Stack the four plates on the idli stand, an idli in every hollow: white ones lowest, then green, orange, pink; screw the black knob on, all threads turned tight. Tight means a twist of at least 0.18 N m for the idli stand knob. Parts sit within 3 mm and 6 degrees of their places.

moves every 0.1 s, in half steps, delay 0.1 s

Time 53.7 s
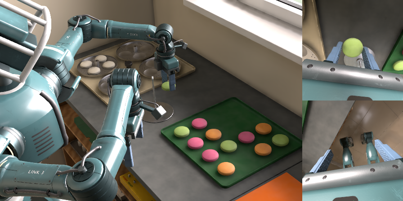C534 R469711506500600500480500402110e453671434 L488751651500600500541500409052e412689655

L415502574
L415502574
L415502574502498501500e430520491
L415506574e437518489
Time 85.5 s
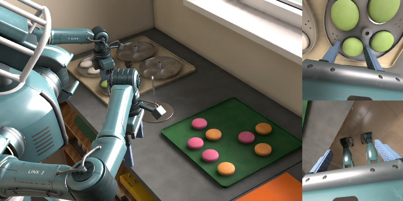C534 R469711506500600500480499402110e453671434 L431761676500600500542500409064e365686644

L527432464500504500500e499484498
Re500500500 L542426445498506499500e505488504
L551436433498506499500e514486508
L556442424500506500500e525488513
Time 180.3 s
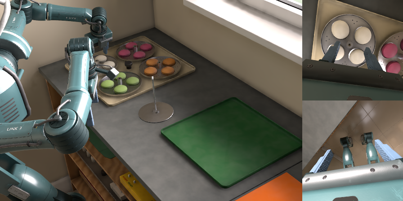C534 R436711553500600499498499400110e433671480 L418752719481594528583500556064e357681690

L500500500502508501468
L499500502504516499500
L497502503509524498500
L497502503511530499500
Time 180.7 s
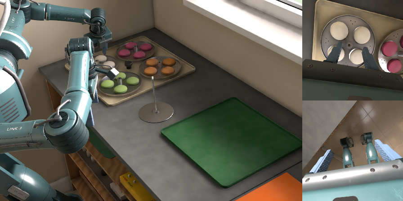C534 R436711553500600500498499400110e433671480 L418752720484593532587499549048e356680690

L497502503511534499500
L497502503509534498500
L497502503511534499500
L499500504511534497500
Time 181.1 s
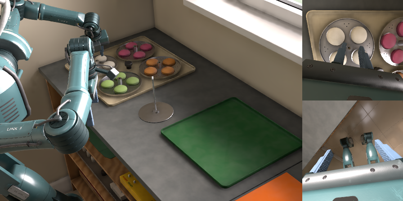C534 R436711553500600499498499400110e433671480 L417753720494591542597495525032e350677689

L499500504511534497500
L497502503511532499500
L499502502511532499500
L499502502511534499500
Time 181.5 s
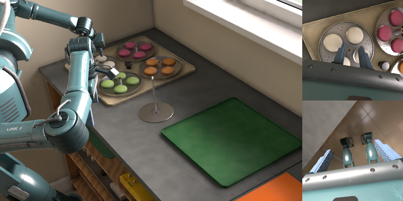C534 R436711553500600499498499400110e433671480 L417753721509586550600492496032e344672687

L499500504509534498500
L497500503509534498500
L499500502511534497500
L499502502511534497500
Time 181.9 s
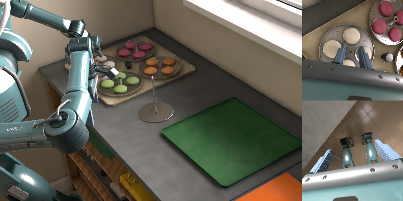C534 R436711553500600499498499400110e433671480 L416753721522583551596491473032e341669686

L498502499511534499500
L498500499511534499500
L498500499511532499500
L498502499511532499500
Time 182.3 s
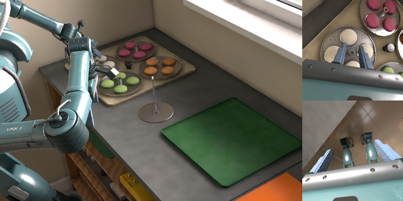C534 R436711553500600500498500400110e433671480 L416754721539578550584493446032e336665683

L498502499511534497500
L498502499511534497500
L498500499511534499500
L499500498509532498500e479506492
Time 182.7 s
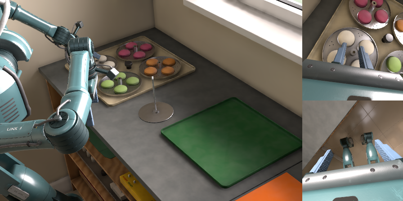C534 R436711553500600500498500400110e433671480 L416754721551573545569496428032e332665682

L497502497506526500500
L498502499506518500500
L500500500504510499500
L500500500
